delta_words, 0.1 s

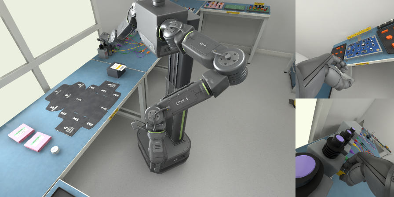R -386 816 1598, -6 100 3, 42 0 91, 5, tips 10 30 104, 19 47 105, 5 48 104, -9 36 47, -18 35 43. L -7 646 327, -9 100 -1, -13 0 99, 26, tips 13 -20 104, 20 -59 106, 5 -59 105, -8 -34 56, -18 -33 50. Base. Camera 1677, -3 68 73, 100 4 0

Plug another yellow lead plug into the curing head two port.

R left 10 down 2 near 1 tipaway 0 close 5t511543469i496477488m499477485r501500500l500500501 L left 1 tipaway 0 B500500500
